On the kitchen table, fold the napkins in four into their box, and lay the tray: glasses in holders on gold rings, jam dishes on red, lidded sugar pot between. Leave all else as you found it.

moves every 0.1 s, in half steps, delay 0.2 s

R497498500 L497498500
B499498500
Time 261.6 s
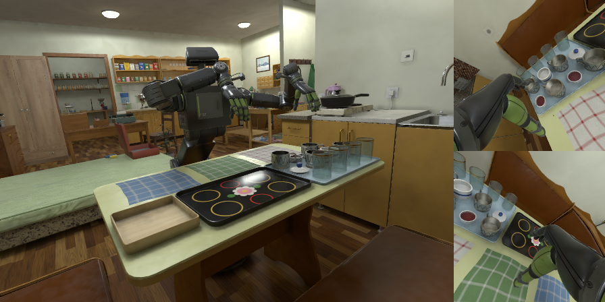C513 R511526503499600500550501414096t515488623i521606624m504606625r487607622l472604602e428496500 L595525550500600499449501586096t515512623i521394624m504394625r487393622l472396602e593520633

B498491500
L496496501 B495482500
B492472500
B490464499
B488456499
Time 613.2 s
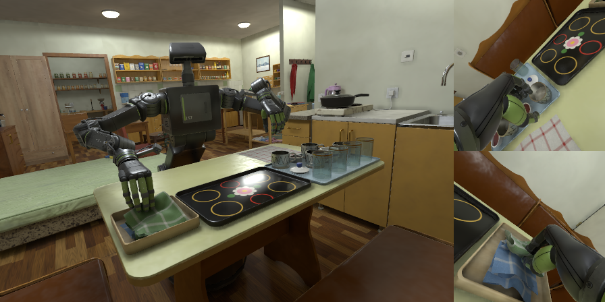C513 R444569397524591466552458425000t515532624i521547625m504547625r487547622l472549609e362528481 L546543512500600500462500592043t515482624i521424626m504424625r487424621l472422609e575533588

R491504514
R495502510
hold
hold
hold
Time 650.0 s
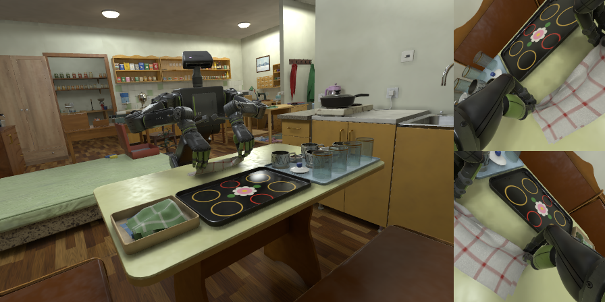C513 R472570482492599508567511427000t515538625i520552626m504550626r488547622l472549609e392525533 L512569509495599510457489589000t512463624i521453624m504450625r487453622l472451609e542526594

R511518482 L512518484500500500500e488490492
R508512488 L511512488e491490492
R505506493 L508506493e492494494
R505502496 L503502497e495494497
Le496492495
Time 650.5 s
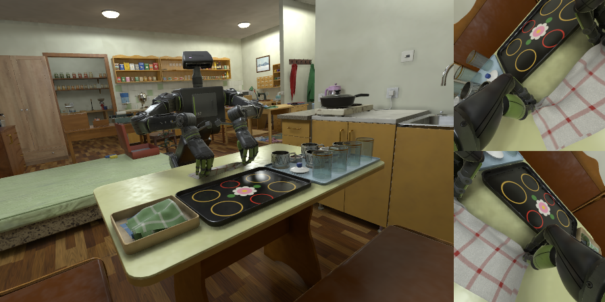C513 R474576476492599509567512427000t515538625i520552626m504550626r488547622l472549609e399527532 L515575504495599511457488589000t512463624i521453624m504450625r487453622l472451609e538525592

hold
hold
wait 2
R502496499501500502500t502517493i500491496m500495497r500501500l500501500 L504498499t504484494i499507497m501503498r500499500l500499501
R505496496t501510496i500497498m500500498r500505500l500504500 L506496495t504491497i499500499m500499499r500495500l500495501
R508496493t500494500i500510500m500512500r500513501l499515500 L506496495t503505500i500486501m500488500r500488500l499484501e493484492
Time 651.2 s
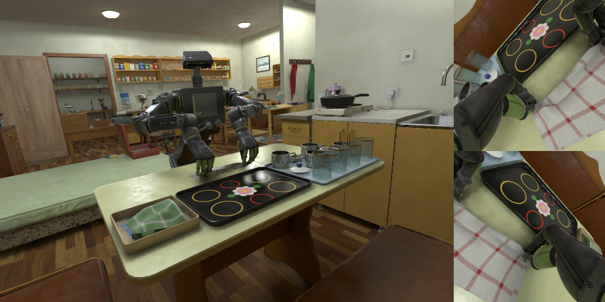C513 R475576476492599508567512427000t515538625i520552626m504550626r488548622l472549609e400527532 L516575503495599511457488589000t512463624i521453624m504450625r487453622l472451609e538524592

R508496493t500496500i500506500m500507500r500510500l500508500 L506496495t503502500i500489501m500493500r500490500l500491500e493482492
R506494495t500483501i500518500m500515500r500519500l500514500 L508496493t503515501i500479500m500485501r500482500l500486500
R506494495t500494501i500506500m500505500r500506499l501506500 L506496495t501506501i500491500m500496501r500494500l501495499
R506496495t500488500i500511499m500512500r500511499l501512500 L506496495t500512500i500487500m500488500r500489500l501490500
R506496495l501509500 L505496493i500493500r500493500l501491499
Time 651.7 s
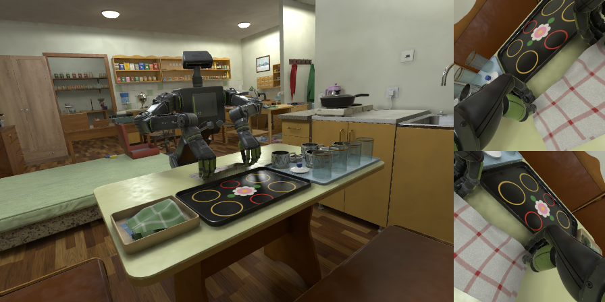C513 R476576473491599509567513427020t515529625i521565626m504563625r487565622l472564610e403527531 L517575501495599511457488589019t515470624i521436626m504436625r487436622l472435610e536521590

Rr500506500
Rt500498500i500502500 Lt500502500m500498500
R501498502 Ll500499500
hold
hold
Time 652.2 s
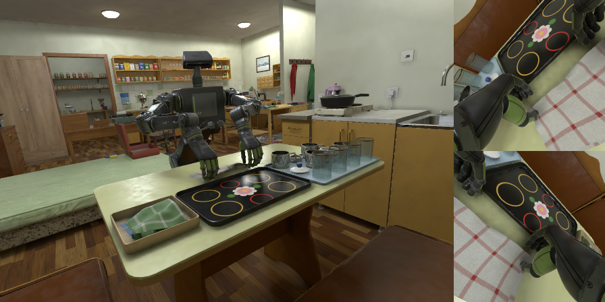C513 R477576472491599509567513427036t515521625i521572625m504572625r487573622l473574610e404526531 L518575500495599511457488589036t515479624i521427626m504427625r487427622l473425609e535521590

hold
R500492503 L503494503
R500488503 L503488503
R501480502 L501480502
R501474502 L500474503e500484497
R501470504499498498500 L501468504e504478499
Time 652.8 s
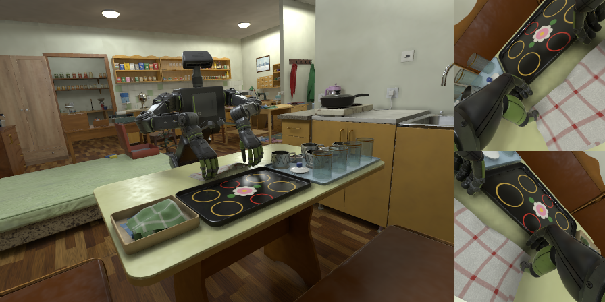C513 R477574472491599509567513427036t515521625i521572625m504572625r487573622l473574610e404526531 L518573500495599511457488589036t515479624i521427626m504428625r487427622l473425609e536520590

R499468508499494498500t500499500i500501500m500501500r500501500l500502500 L505462509t500501500m500499500r500499500l500499500
R498468513497488497500 L507460520496504498500
R496470520496482495500t500497500i500503500m500502500r500503500l500503500 L511458530493506498500t500502500i500498500m500498500r500498500l500498500
R494472529495474494500m500502500 L516458542493506498500
R493472535495470491500t500497500i500503500m500503500r500503500l500503499 L518456551492506497500t500502500i500498500m500498500r500498500l500498500
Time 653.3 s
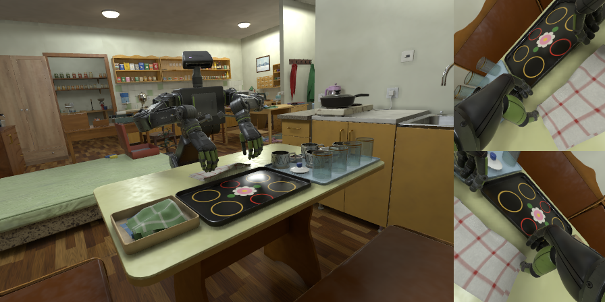C513 R477566474493600506573509433038t515520625i521574625m504574625r487574622l473577610e401524531 L520563503496600508459491591038t515480624i521427626m504426625r487426622l473424609e543515592

R491476535495468491500 L518456554492508497500t500502500
R491478535496466493500t500497500i500502500m500503500r500503500l500502500e468498506 L518458554493508498500t500502500i500498500m500498500r500498500l500498500
R492480531498466494500r500502500e476496506 L522464552496506498500i500499500m500499500
R494484529499466496500t500497500i500502500m500502500r500502500l500502500e483498505 L526468554496504498500
R494490527500466497500e491500502 L530474559e547486544
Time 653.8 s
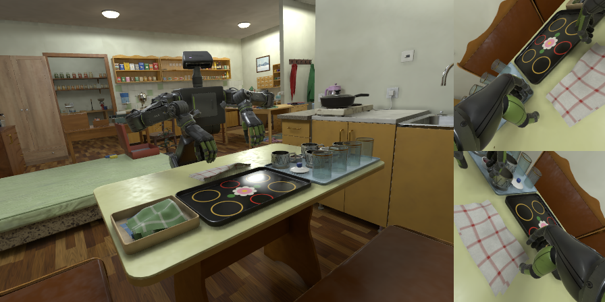C513 R475561482498600501589502455045t515517625i521577625m504577626r487578622l473580609e393524532 L524554515499600501464498593043t515482624i521424626m504424625r487424622l473422609e556513601

R496492525500464497500t500498500i500503500m500502500r500502500l500502500 L533476562
R494492524500464500500 L536478562
R494492524500464500500t500498500i500502500m500502500r500503500l500502500 L536480562
R496494522500464500500r500502500 L534480560
R496494522500464500500t500498500i500502501m500502500r500502500l500502500 L533480559
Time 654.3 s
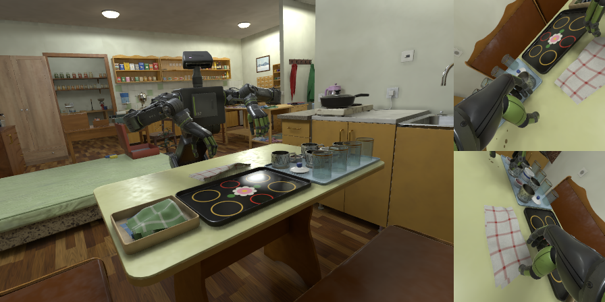C513 R473559488500600500599500486051t515514625i521580625m504580626r487580622l472582609e390524533 L532547530500600500465500594044t515482624i521424626m504424625r487423622l473421609e569510614

R496494520501468502500 L531482553
R496494517501474502500i500501500 L526486544
R496496514500482500500 L519490531
R497496508500488500500 L513492521
hold
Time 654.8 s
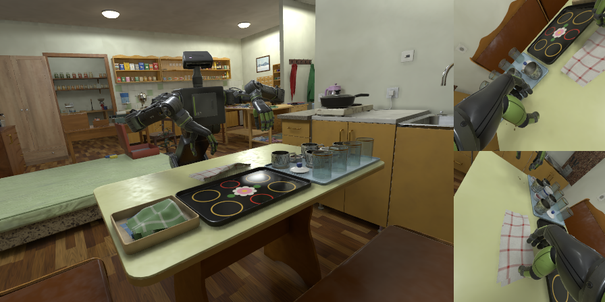C513 R472558492500600500599500514055t515512625i521582626m504582625r487582622l472585609e392524533 L540543544500600500465500594044t515482624i521424626m504424625r487423622l473421609e577509627

L501496504
R500498503500500500500
hold
R500498503
hold
R503500503500498500500
R507502505500496500500
R515508508500490500500t500499500m500501500r500501500
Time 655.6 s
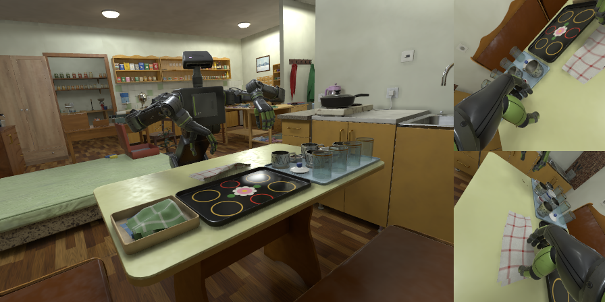C513 R472558493500600500598500518055t515512625i521582625m504582625r487582622l472585609e393524532 L541543545500600500465500594044t515482624i521424626m504424625r487423622l473421609e578509629

R523514511500482500500
R532520515500474500500i500501500l500501500
R539522517500470500500
R543524518500468500500
R540526518500470500500
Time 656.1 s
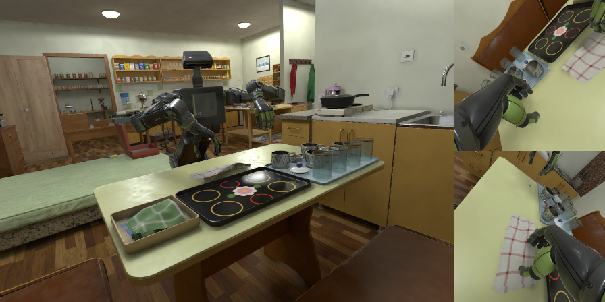C513 R476561495500600500595499531056t514511625i521582625m504583625r487583622l472585609e399525532 L541543545500600500465500594044t515482624i521424626m504424625r487423622l473421609e578509629

R533526516500474500500
R526526512500480500500
R518524508499488498500
R508524506
R504522505500498500500
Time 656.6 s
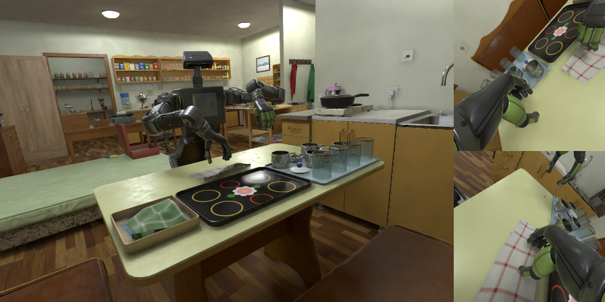C513 R486569499500600501584499554057t514511625i521583625m504583625r487583622l472586609e412527531 L541543545500600500465500594044t515482624i521424626m504424625r487423622l473421609e578509629

R503522503
R503520503
R501518504
R500514503
R500508503e500498500
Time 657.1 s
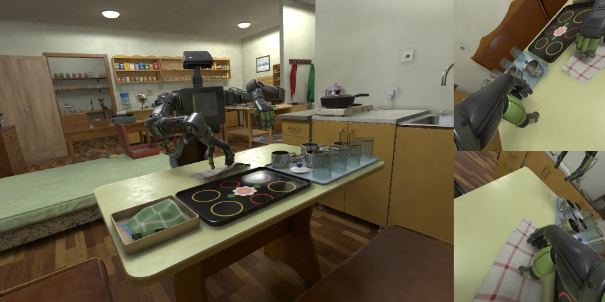C513 R488575499501600501583499556057t514511625i521583625m504583625r487583622l472586609e415530532 L541543545500600500465500594044t515482624i521424626m504424625r487423622l473421609e578509629

Le501494502
hold
hold
hold
R498502501
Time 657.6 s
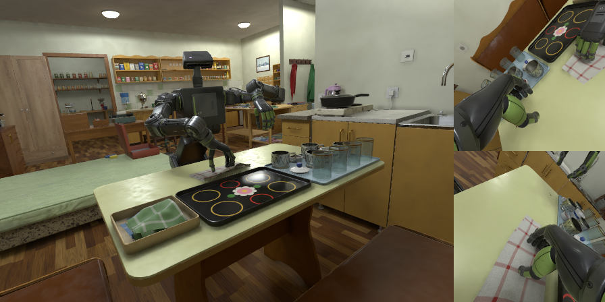C513 R488578500501600501583499556057t514511625i521583625m504583625r487583622l472586609e415531532 L541543545500600500465500594044t515482624i521424626m504424625r487423622l473421609e578508629

R498508501
R500512503
R500512503
Rm500501500
Rt501500500
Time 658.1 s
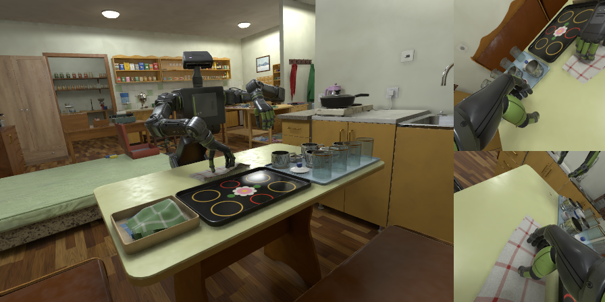C513 R488578500501600500583499556057t515510625i521583625m504582625r487583622l472586609e415531532 L541543546500600500465500594044t515482624i521424626m504424625r487423622l473421609e578508629

hold
R498510501m500502500
R497508503t500501500
hold
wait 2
R497508503500500500500t500502500m500502501
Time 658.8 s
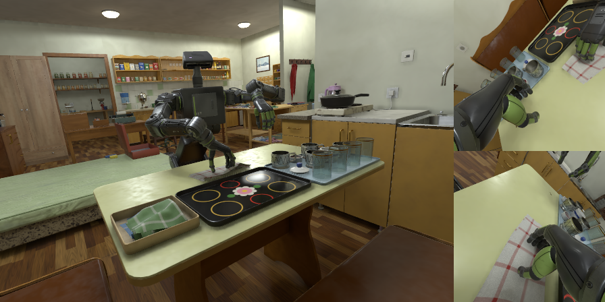C513 R488579500501600500583499556058t515510624i521583625m504583625r487583622l472586609e415531532 L541543545500600500465500594044t515482624i521424626m504424625r487423622l473421609e578508629

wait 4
Rt500506500i500495500m500496500r500495500l500495500
Rm500495500
Ri500495500r500495500l500496500
Ri500495500m500495500r500495500l500496500
Rt500505500i500495500m500495500r500495500l500495500
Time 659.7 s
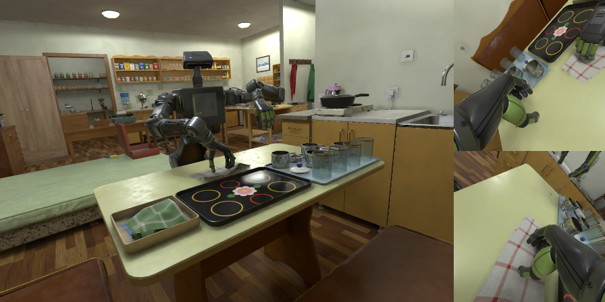C513 R488578500501600500583499556053t515511624i521580625m504580625r487579622l472581609e415531532 L541543545500600500465500594044t515482624i521424626m504424625r487423622l473421609e578508629

Rt500501500i500495500m500495500r500495500
Ri500495500m500495500r500495500l500495500
Ri500495500m500495500r500495500l500495500
Ri500495500m500495500r500495500l500495500
R496510501i500495500m500495500r500495500l500495500
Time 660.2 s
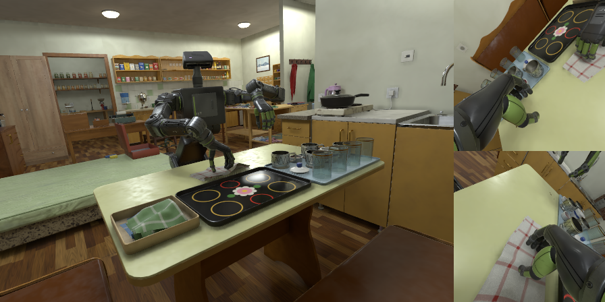C513 R489578500501600500583499556047t515512624i521575625m504574625r487572622l472575609e415531532 L541543545500600500465500594044t515482624i521424626m504424625r487423622l473421609e578508629

Rt500501500i500494500m500495500r500495500l500495500
Ri500494500m500495500r500495500l500495500
R496508501500500503500i500494500m500495500r500495500l501494500
Ri500493500m500495500r500495500l501494500
Ri500493499m500495500r500495500l500494500
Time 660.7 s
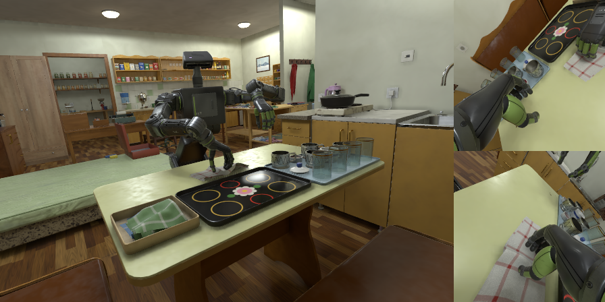C513 R489578500501600500583499556041t515512624i521570626m504566625r487564622l472567609e415531532 L541543546500600500465500594044t515482624i521424626m504424625r487423622l473421609e578508629

R494510500i500493499m500495500r500495500l500495500
Ri500493499m500495500r500495500l500495500
Rm500495500r500495500l500494500
Ri500496500m500496500r500495500l500494500
Ri500496500m500496500r500494500l500494500
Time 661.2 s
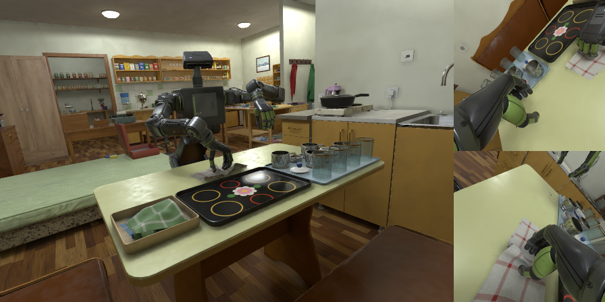C513 R489579500501600500583499556032t515513624i521561625m504558625r487556622l472558609e415531532 L541543546500600500465500594044t515482624i521424626m504424625r487423622l473421609e578508629

Rm500496500r500494500l500495500
Ri500496500m500496500
Ri500496500m500496500
Ri500496500m500496500
Ri500496500m500496500
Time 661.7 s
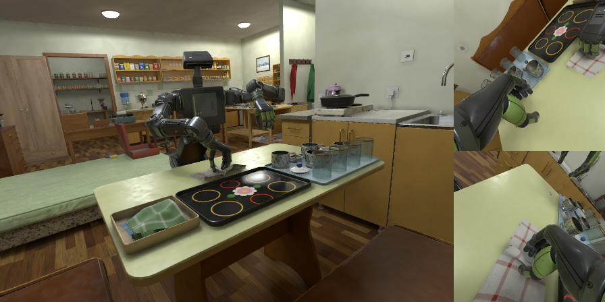C513 R489579500501600500583500556025t515513624i521555625m504551625r487548622l472550610e415531532 L541543545500600500465500594044t515482624i521424626m504424625r487423622l473421609e578508629

Ri500496500
Ri500496499
Rt500510500i500498499m500501500
Rt501517499i500497499m500499499
Rt501523497i499495498m500497499
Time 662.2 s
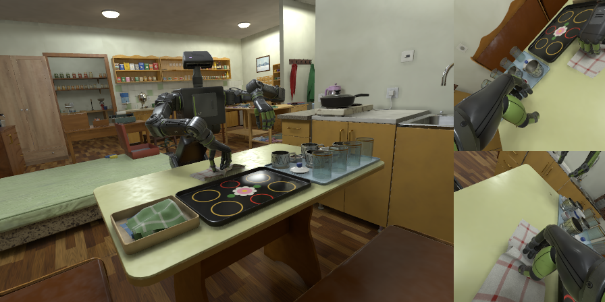C513 R489579500501600500583499556020t515512624i521549625m504546625r487547622l472549610e415531532 L541543545500600500465500594044t515482624i521424626m504424625r487423622l473421609e578508629

Rt502525495i499492497m500495498
Rt501520496i499492497
R498508504i499492497
Rt500515497
Rt500515496i500491496
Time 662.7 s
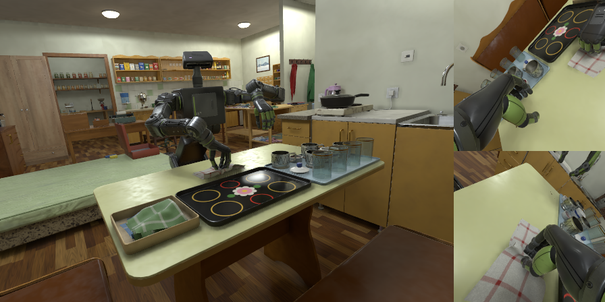C513 R488579499500600500583500556001t516529623i520546624m504545624r487547622l472549610e415531532 L541543545500600500465500594044t515482624i521424626m504424625r487423622l473421609e578508629

hold
Rt500515496
Rt500516495
Rt500516496i497493497
hold
hold
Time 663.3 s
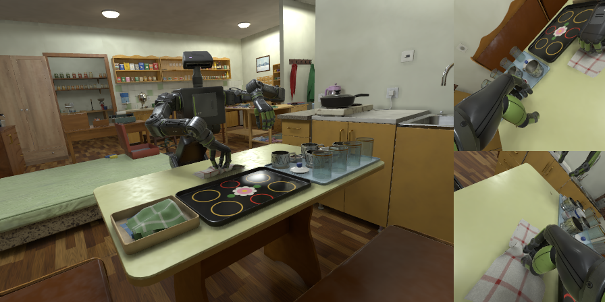C513 R488579499500600500583500556001t516530624i523546624m503545625r487547622l472549610e415531532 L541543545500600500465500594044t515482624i521424626m504424625r487423622l473421609e578508629

Ri498492496
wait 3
R497506503
R497500503
R497488503
R497476503
R497466503
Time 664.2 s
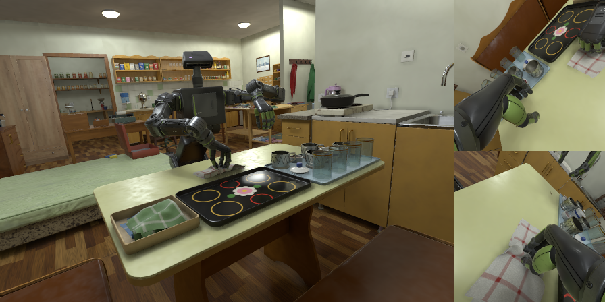C513 R488578499500600500583500556000t517531624i523547624m503546625r487547622l472549610e415531532 L541543545500600500465500594044t515482624i521424626m504424625r487423622l473421609e578508629

R497464503
R498472501
R498482501
hold
R498496501
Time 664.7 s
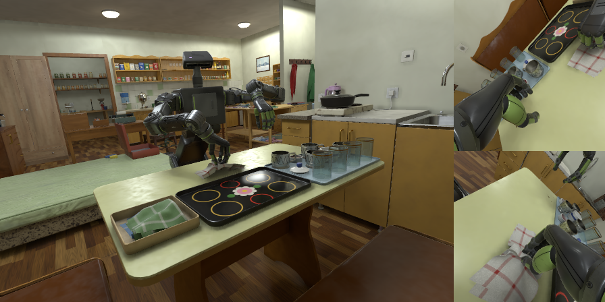C513 R488572500500600500583500556000t517532624i523547624m503546625r487547622l472549610e414528531 L541543545500600500465500594044t515482624i521424626m504424625r487423622l473421609e578508629

hold
hold
R498492501
R498484501
R498472501
R498460501500502500500
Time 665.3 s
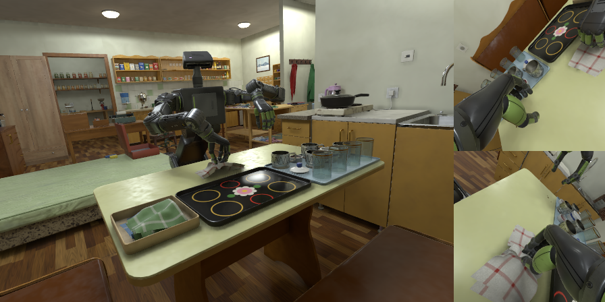C513 R488570499500600500583500556000t517532624i523547624m503546625r487547622l472549610e414527531 L541543545500600500465500594044t515482624i521424626m504424625r487423622l473421609e578508629

R498450501
R498444501500502500500
R498440501500502500500
R498442501500504500500e500470494
R493448501500506500500e489470496
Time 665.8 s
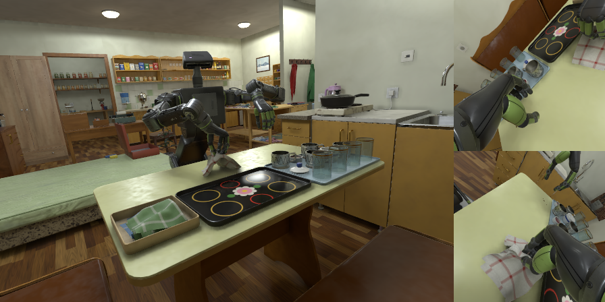C513 R487558499500600500584500555000t517532624i523547624m503546625r487547622l472549610e414522530 L541543545500600500465500594044t515482624i521424626m504424625r487423622l473421609e578508629

R489456499500512500500e485482498
R483470499500518500500e473492500
R477478499500522500500e464500502
R475484498499526498500e459502502
R473490497500528500500
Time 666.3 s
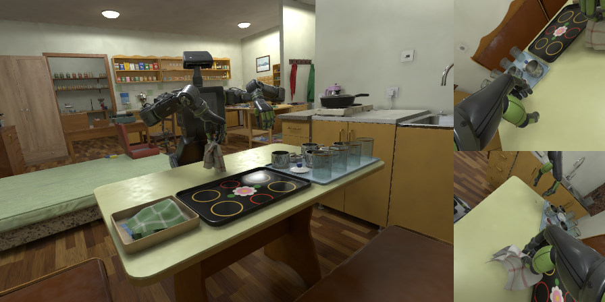C513 R485548499500600500589500545000t516532624i523547624m503546625r487547622l472549610e407518529 L541543545500600500465500594044t515482624i521424626m504424625r487423622l473421609e578508629

R473492497500528500500
R473490497500528500500
R470490497500528500500
R470490497500530500500
R472490498500530500500
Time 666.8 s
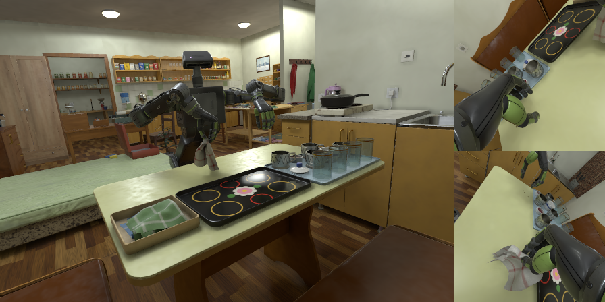C513 R478545498500600500597500523000t516532624i523547624m503546625r487547622l472549610e398519530 L541543545500600500465500594044t515482624i521424626m504424625r487423622l473421609e578508629

R472490498499530498500
R472490495499528498500
R471492494500528500500
R468494494500528500500
R468494494499528498500
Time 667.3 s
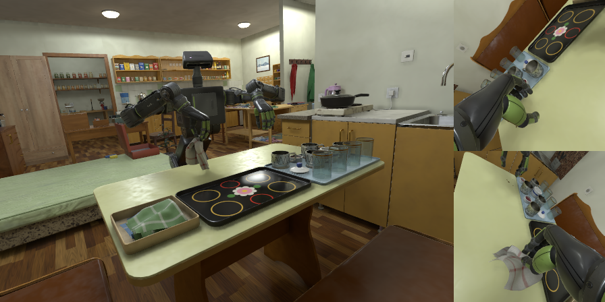C513 R471543496501600500600499496000t516532624i523547624m503546625r487547622l472549610e387518533 L541543545500600500465500594044t515482624i521424626m504424625r487423622l473421609e578508629

R468496494499528498500
R468498494500530500500
R466498492500530500500
R468496491499528498500
R469496492499528498500
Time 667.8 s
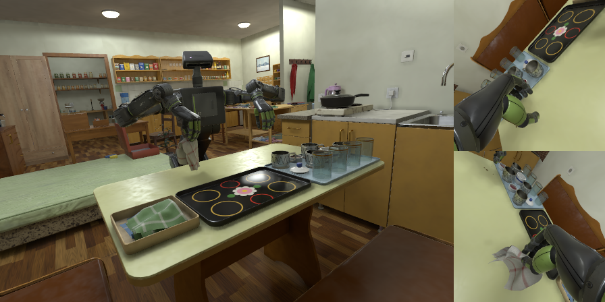C513 R461543494501600499594499467000t516532624i523547624m503546625r487547622l472549610e376517538 L541543545500600500465500594044t515482624i521424626m504424625r487423622l473421609e578508629

R468496494499528498500
R466496492499528498500
R466496492499530498500e475488514
R466496492500530500500e474486515
R468496494500528500500
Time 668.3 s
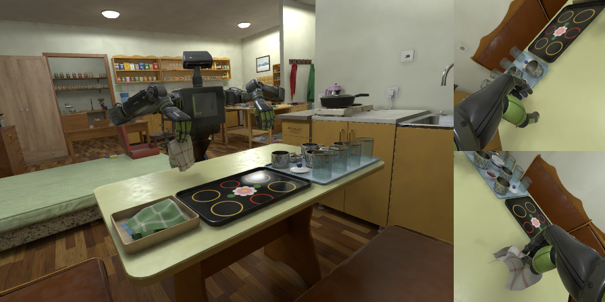C513 R453543491502600498584497446000t516532624i523547624m503546625r487547622l472549610e369516541 L541543545500600500465500594044t515482624i521424626m504424625r487423622l473421609e578508629

R471498494498526501500
R476498494497520500500
R485496498499514498500
R490496501500510500500
hold
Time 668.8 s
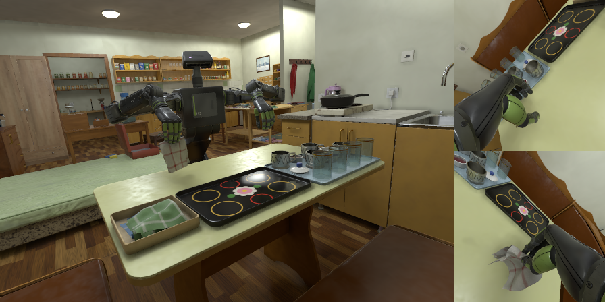C513 R445543488502600497567496426000t516532624i523547624m503546625r487547622l472549610e363514545 L541543545500600500465500594044t515482624i521424626m504424625r487423622l473421609e578508629

hold
hold
hold
hold
hold
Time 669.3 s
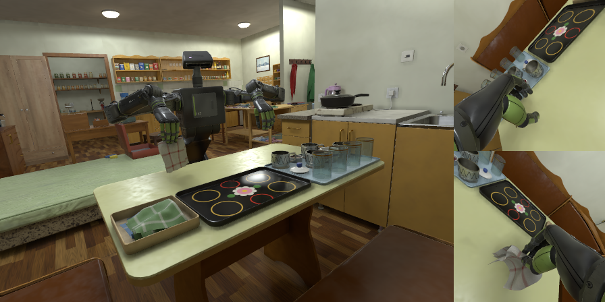C513 R444542488502600497565497424000t516532624i523547624m503546625r487547622l472549610e363514545 L541543545500600500465500594044t515482624i521424626m504424625r487423622l473421609e578508629

hold
hold
hold
hold
hold
